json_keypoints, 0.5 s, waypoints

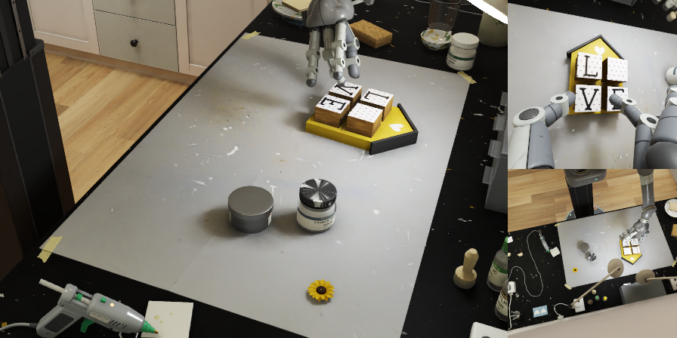R 583 297 102, 41 -32 -85, -18 -95 26, 61, tips 0 -43 176, 30 124 158, 0 41 178, -30 123 159. Base. Camera 762 -943 782, -23 76 -61, 95 31 2
{"arm": {"points": [533.7, 335.3, 204.0, 590.7, 335.5, 91.0, 575.9, 259.2, 112.1], "thumb": [0.0, -42.7, 176.0], "index": [30.3, 123.9, 157.5], "middle": [0.0, 41.2, 178.0], "ring": [-30.3, 122.6, 158.9]}, "base": [0.0, 0.0, 0.000]}

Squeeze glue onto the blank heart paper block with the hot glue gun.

{"arm": {"points": [533.3, 335.2, 203.8, 596.5, 366.8, 82.1, 569.5, 227.8, 120.5], "thumb": [0.0, -82.5, 178.8], "index": [30.3, 98.6, 174.3], "middle": [0.0, 76.7, 180.4], "ring": [-30.3, 99.8, 173.8]}, "base": [-0.2, 0.0, 0.000]}
